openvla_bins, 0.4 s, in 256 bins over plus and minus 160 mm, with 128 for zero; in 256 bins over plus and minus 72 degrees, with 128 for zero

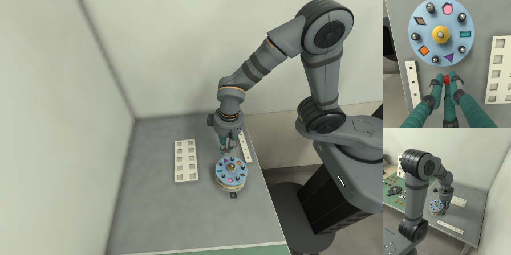R 139 90 742, 8 66 75, -72 56 -42, 15. Base. Camera 711, -9 -66 -74

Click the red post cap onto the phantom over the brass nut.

132 140 68 128 128 128 17 128 128 128
